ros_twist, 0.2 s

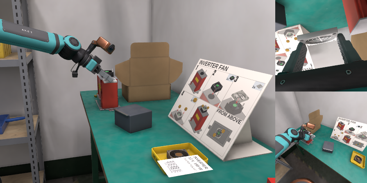R 621 -113 174, 65 -41 -64, 53 85 0, 59. Camera -136 -1016 411, 70 67 -25, 69 -72 0

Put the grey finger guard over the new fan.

twist: {linear: {x: 0.109, y: 0.161, z: 0.133}, angular: {x: 0.00, y: 0.02, z: 0.04}}
gripper: {position: 0.050}
